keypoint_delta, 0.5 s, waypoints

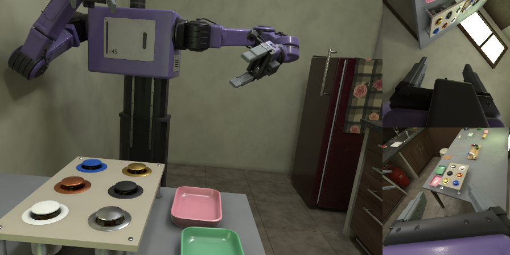R -279 -118 874, 40 50 -77, -89 0 -46, 94. L 137 26 809, -72 33 -61, 16 -77 -61, 83. Camera 316, 2 23 97, 100 -8 0

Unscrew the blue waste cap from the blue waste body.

R500500500 L386485430463617579656569463
